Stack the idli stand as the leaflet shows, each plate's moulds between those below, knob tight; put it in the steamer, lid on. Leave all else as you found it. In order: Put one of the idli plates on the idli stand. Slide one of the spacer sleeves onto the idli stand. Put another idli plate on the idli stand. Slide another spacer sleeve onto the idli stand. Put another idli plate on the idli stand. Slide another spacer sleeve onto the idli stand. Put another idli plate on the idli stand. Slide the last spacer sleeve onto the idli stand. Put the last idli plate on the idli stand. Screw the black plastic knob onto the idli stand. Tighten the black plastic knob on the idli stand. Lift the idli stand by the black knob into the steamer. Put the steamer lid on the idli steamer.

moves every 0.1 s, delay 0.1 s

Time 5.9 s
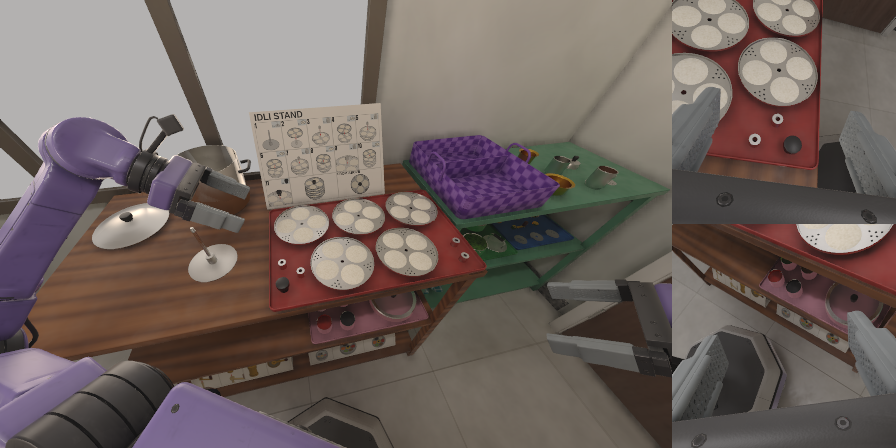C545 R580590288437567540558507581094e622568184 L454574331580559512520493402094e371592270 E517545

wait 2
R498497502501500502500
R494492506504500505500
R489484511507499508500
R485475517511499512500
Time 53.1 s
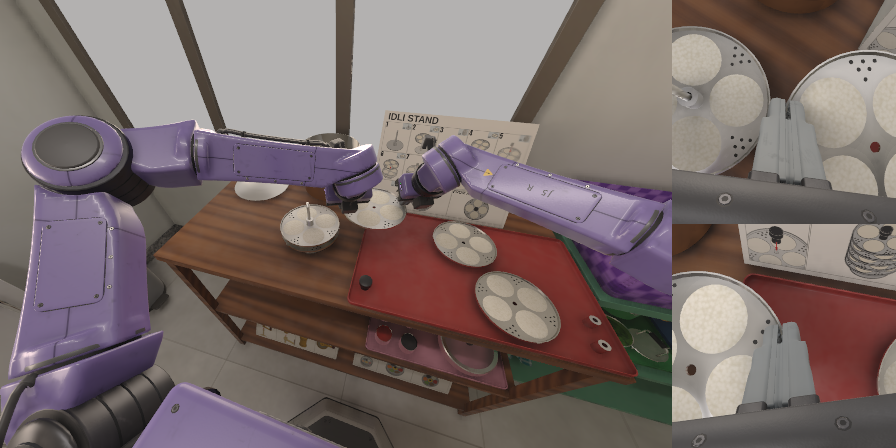C545 R538595367494581558600500510001e597552273 L498595364495581559600499509002e420540310 E517545

R470473492500507500500 L468474499499506501500
R482483495 L480484499
hold
hold
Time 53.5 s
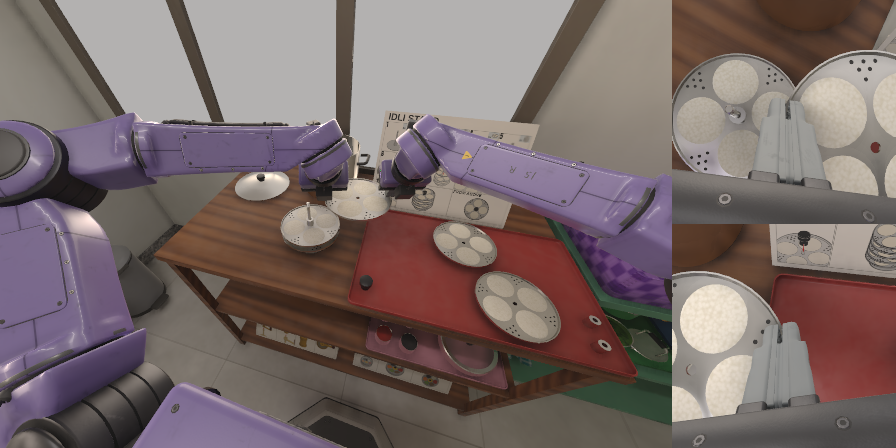C545 R530589365497582558600500505001e591547274 L490588364498581559600500504002e411539306 E517545

hold
hold
hold
R488499502 L486500501
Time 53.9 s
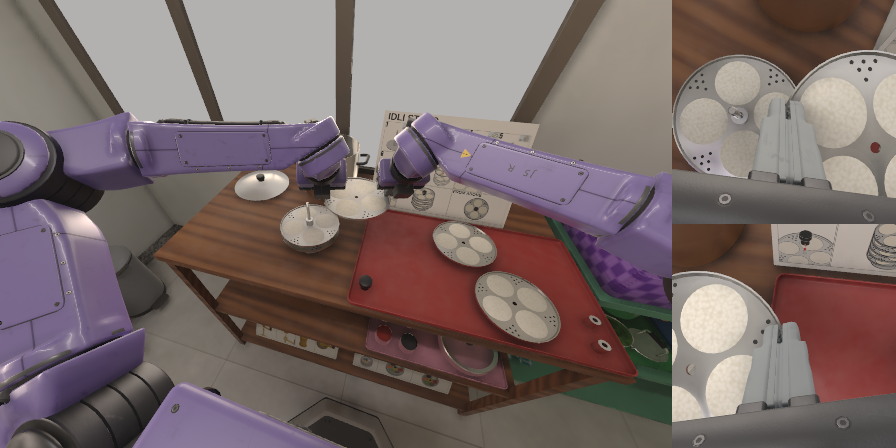C545 R530588365497582558600500504001e591547274 L489588364498581558600500504002e411539306 E517545

R474499503 L472501502
R457500504 L455501503500500500500
R447500505 L445501504
R442500506 L440501504
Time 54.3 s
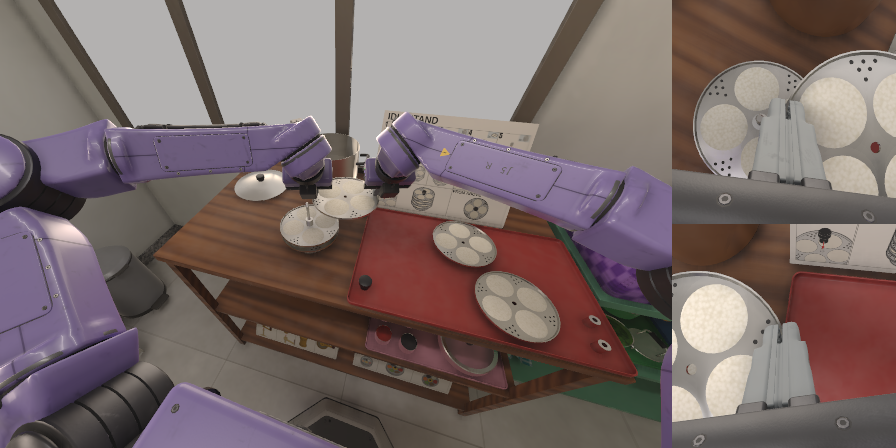C545 R521589365497582557600500504001e586547277 L480588364498581559600500504002e405541303 E517545

R443500506501500500500 L441502503
R452503505 L450504502
R463506504 L461507502
R478510502 L476511501
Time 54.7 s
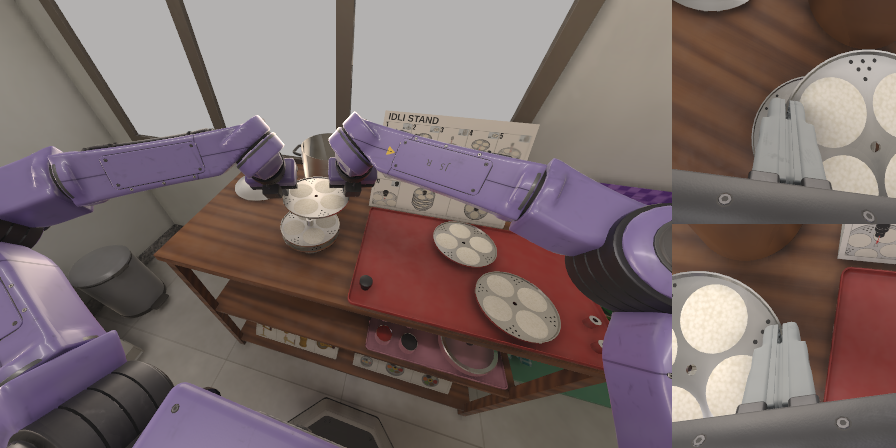C545 R502590367497582557600500505001e569547282 L462589365498581559600499504002e388551294 E517545

R490514502 L488514500
R498515501 L496515500
R501513501 L499513500
R502508501 L500509500
